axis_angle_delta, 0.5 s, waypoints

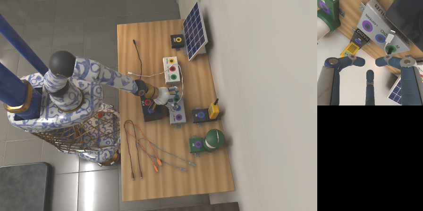R 628 -97 931, 68 -1 -73, -13 98 -13, 26, tips 0 -21 132, 18 11 133, -18 10 132. Base. Camera 519 -564 2034, 2 38 -93, 100 -10 -2

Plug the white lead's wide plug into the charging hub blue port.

position: -0.3 0.6 5.2; rotation: -0.66 0.38 0.65 31.3; gripper: 3.5; thumb: 0.0 -0.5 0.0; index: 0.3 0.1 0.0; middle: -0.4 0.2 0.0
